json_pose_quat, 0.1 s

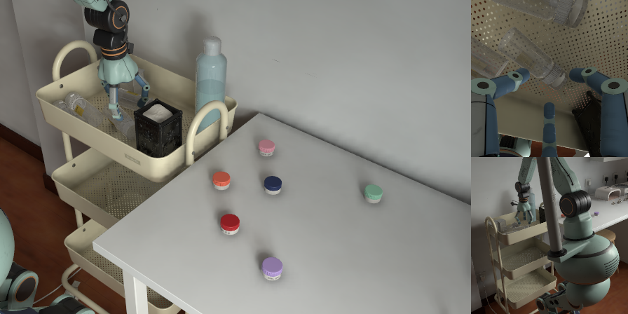R 442 -30 50, 9 -4 -100, -15 -99 3, 62, tips 0 -39 147, 34 19 147, -34 19 147. Base. Camera -433 -831 821, 69 37 -62, 52 -85 6
{"arm": {"position": [0.442, -0.030, 0.050], "rotation": [0.017, 0.996, -0.074, 0.045], "gripper": 0.062, "thumb": [0.000, -0.039, 0.147], "index": [0.034, 0.019, 0.147], "middle": [-0.034, 0.019, 0.147]}, "base": [0.000, 0.000, 0.000]}

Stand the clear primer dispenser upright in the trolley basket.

{"arm": {"position": [0.438, -0.041, 0.051], "rotation": [0.007, 0.970, -0.240, 0.033], "middle": [-0.034, 0.020, 0.147]}}
